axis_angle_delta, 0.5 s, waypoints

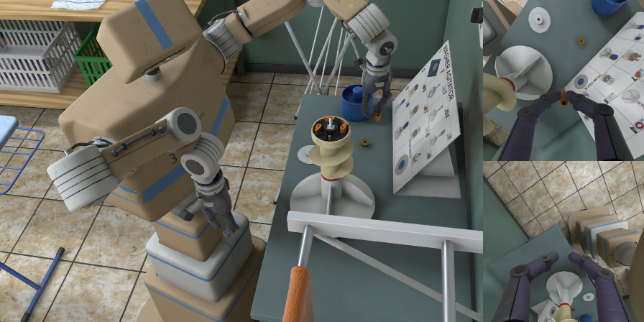R 300 -200 347, 0 0 -100, -96 27 0, 14, tips 0 -15 146, 0 15 147. L 444 367 267, 0 0 -100, 44 90 0, 4, tips 0 11 146, 0 -10 147. Base. Camera 814 -750 1325, -42 55 -72, 86 50 -13

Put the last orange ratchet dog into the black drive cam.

right position: 0.0 0.0 0.0; rotation: 0.99 0.16 0.01 0.1; thumb: 0.0 0.0 0.0; index: 0.0 0.0 0.0
left position: 2.1 -4.9 3.4; rotation: 0.00 0.00 -1.00 32.6; gripper: 0.0; thumb: 0.0 -0.7 -0.3; index: 0.0 1.1 -0.4
base: 0.0 0.0 0.0
